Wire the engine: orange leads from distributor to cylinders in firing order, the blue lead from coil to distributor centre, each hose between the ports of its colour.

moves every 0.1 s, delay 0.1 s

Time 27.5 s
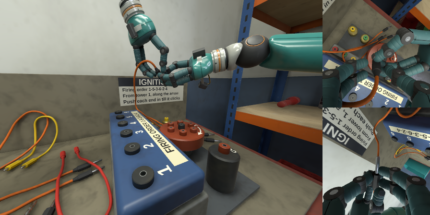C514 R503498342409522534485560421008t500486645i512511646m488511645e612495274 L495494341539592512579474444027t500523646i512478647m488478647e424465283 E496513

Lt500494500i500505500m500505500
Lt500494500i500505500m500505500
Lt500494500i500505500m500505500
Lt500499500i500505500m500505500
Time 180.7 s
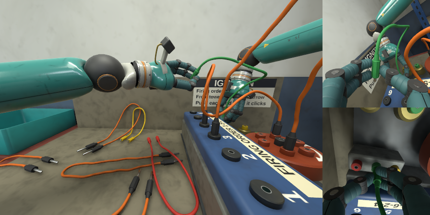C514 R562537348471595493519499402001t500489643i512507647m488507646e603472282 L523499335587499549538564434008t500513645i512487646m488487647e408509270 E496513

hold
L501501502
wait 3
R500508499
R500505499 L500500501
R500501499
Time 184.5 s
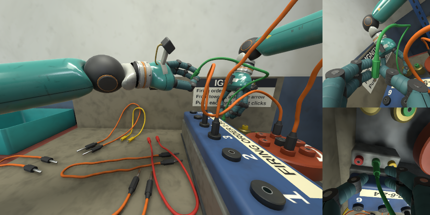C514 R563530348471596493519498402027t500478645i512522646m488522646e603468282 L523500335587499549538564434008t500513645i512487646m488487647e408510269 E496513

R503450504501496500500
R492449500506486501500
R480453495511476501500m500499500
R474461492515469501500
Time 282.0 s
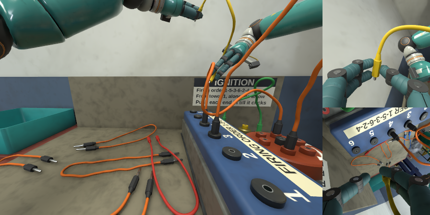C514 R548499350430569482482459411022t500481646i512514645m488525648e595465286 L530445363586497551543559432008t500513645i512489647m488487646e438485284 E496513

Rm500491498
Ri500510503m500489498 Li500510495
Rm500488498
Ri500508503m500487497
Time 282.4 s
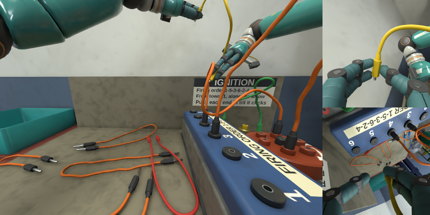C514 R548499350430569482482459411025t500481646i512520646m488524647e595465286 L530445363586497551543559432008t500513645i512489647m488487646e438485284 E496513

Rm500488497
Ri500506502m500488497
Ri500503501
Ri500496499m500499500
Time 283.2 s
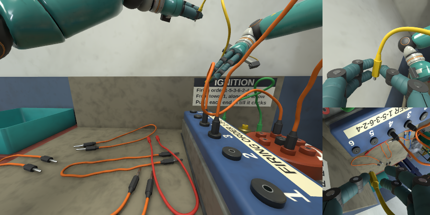C514 R548499350430569482482459411020t500481646i512521647m488515645e595465286 L530445363586497551543559432008t500513645i512489646m488487646e438485284 E496513

hold
hold
hold
hold
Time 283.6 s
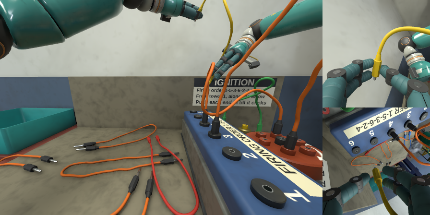C514 R548499350430569482482459411020t500481646i512518647m488518647e595465286 L530445363586497551543559432008t500513645i512489646m488487646e438485284 E496513

hold
hold
hold
hold
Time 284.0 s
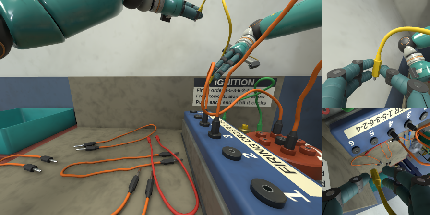C514 R548499350430569482482459411020t500481646i512518647m488518647e595465286 L530445363586497551543559432008t500513645i512489646m488487646e438485284 E496513

hold
hold
hold
hold
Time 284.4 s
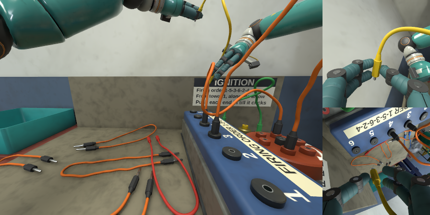C514 R548499350430569482482459411020t500481646i512518647m488518647e595465286 L530445363586497551543559432008t500513645i512489646m488487646e438485284 E496513

hold
Li500509496
hold
hold
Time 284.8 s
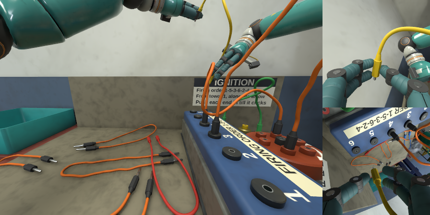C514 R548499350430569482482459411020t500481646i512518647m488518647e595465286 L530445363586497551543559432008t500513645i512489646m488487646e438485284 E496513

hold
hold
hold
hold
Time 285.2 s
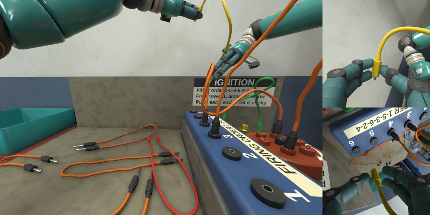C514 R548499350430569482482459411020t500481646i512518647m488518647e595465286 L530445363586497551543559432008t500513645i512489646m488487646e438485284 E496513

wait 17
Li500508497m500510496
hold
hold
hold
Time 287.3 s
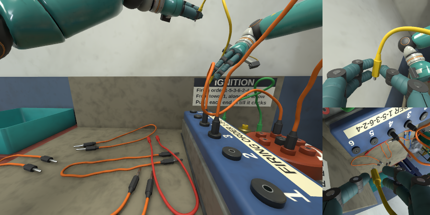C514 R548499350430569482482459411020t500481646i512518647m488518647e595465286 L530445363586497551543559432008t500513645i512489646m488487646e438485284 E496513

hold
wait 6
R499500500505501502500
R499500500509502504500e524497487
R501499499511502505500
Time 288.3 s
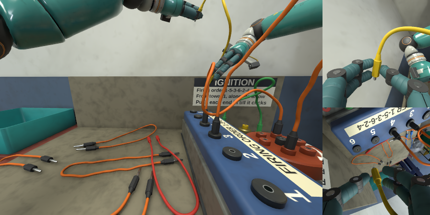C514 R548499350428568488482464409020t500481646i512518647m488518647e600465284 L530445363586497551543559432008t500513645i512489647m488487646e438485284 E496513

R500498499511502505500
R500499500511503505500
R500500500510503505500
R500500499507501503500
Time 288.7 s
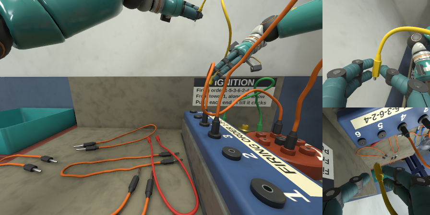C514 R548498350424565500480476405020t500481646i512518647m488518647e608465279 L530445363586497551543559432008t500513645i512489647m488487646e438486284 E496513

hold
hold
hold
hold
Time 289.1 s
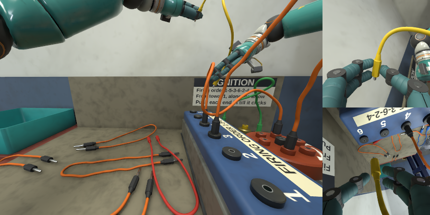C514 R548498350423563503480480404020t500481646i512518647m488518647e611466276 L530445363586497551543559432008t500513645i512489647m488487646e438486284 E496513

hold
hold
hold
hold
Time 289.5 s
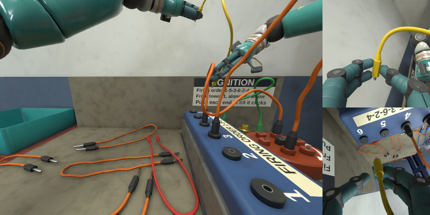C514 R548498350423563503481480404020t500481646i512518647m488518647e611466276 L530445363586497551543559432008t500513645i512489647m488487646e438486284 E496513

hold
hold
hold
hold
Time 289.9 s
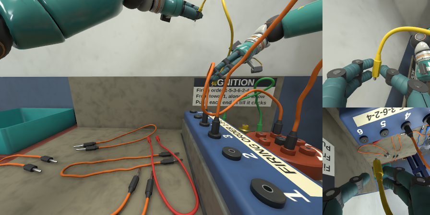C514 R548498350423563502481480404020t500481646i512518647m488518647e611466276 L530445363586497551543559432008t500513645i512489647m488487646e438485284 E496513

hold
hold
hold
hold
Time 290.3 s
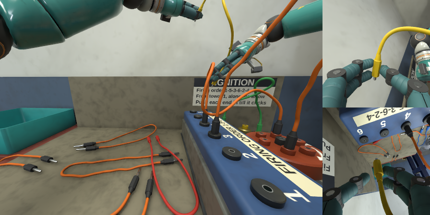C514 R548498350423563502481480404020t500481646i512518647m488518647e611466276 L530445363586497551543559432008t500513645i512489647m488487646e438486284 E496513

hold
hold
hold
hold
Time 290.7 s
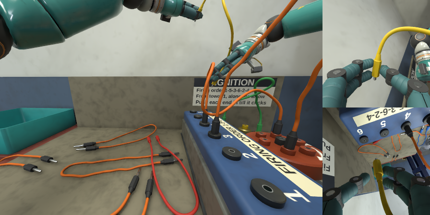C514 R548498350423563502481480404020t500481646i512518647m488518647e611466276 L530445363586497551543559432008t500513645i512489647m488487646e438486284 E496513

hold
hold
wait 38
R504501499501501501500
R509502497503502501500
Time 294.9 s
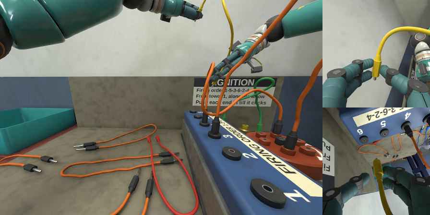C514 R548498350423563502481480404020t500481646i512518647m488518647e611466276 L530445363586497551543559432008t500513645i512489647m488487646e438486284 E496513

R511503496503502501500
R510502495503502501500
R506502497
hold
